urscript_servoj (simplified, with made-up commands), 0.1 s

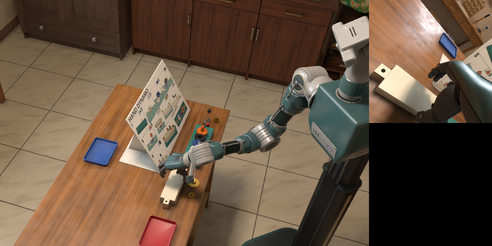R joints 9 12 -8 100 -19 -87 43, 513 -266 78, -9 -13 -99, 77 -64 1, 74, tips 15 3 125, 24 91 125, 6 91 125, -10 40 66, -21 39 59. Torso joints 805. Base. Camera 983 747 1481, -31 -64 -70, -92 39 6
servoj([0.1565, 0.2170, -0.1430, 1.7424, -0.3401, -1.5107, 0.7475])
rq_move(60)
set_thumb([0.015, 0.003, 0.125])
set_index([0.024, 0.091, 0.125])
set_middle([0.006, 0.091, 0.125])
set_ring([-0.010, 0.040, 0.066])
set_little([-0.021, 0.039, 0.059])
set_torso([0.805])
set_base([0.000, 0.000, 0.0000])

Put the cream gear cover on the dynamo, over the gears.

servoj([0.1360, 0.2102, -0.1467, 1.6858, -0.3532, -1.4426, 0.7788])
rq_move(61)
set_index([0.024, 0.092, 0.125])
set_middle([0.006, 0.092, 0.125])
set_ring([-0.010, 0.040, 0.065])
set_little([-0.021, 0.040, 0.059])
set_base([0.000, 0.000, -0.0001])
